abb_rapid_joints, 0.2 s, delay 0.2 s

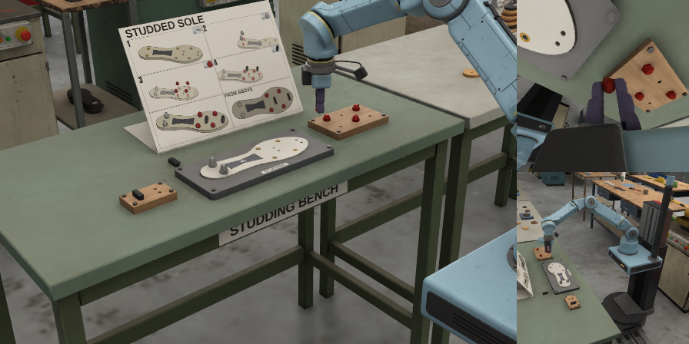R joints 17 53 31 69 -49 78 -61, 697 -20 966, 0 0 -100, 81 -59 1, 15. Torso joints 528. Base. Camera -480 1065 1608, 71 -54 -45, -62 -79 -3
MoveAbsJ [17.2,52.6,31.3,68.6,-49.2,77.6,-60.8], vmax, fine, tool0;
g_MoveTo 15.5;
Set_torso [527.6];
Set_base [0.0,0.0,0.0];

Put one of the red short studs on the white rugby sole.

MoveAbsJ [11.0,57.3,38.0,63.4,-57.4,82.1,-91.5], vmax, fine, tool0;
g_MoveTo 0.0;
Set_base [0.0,0.1,0.0];
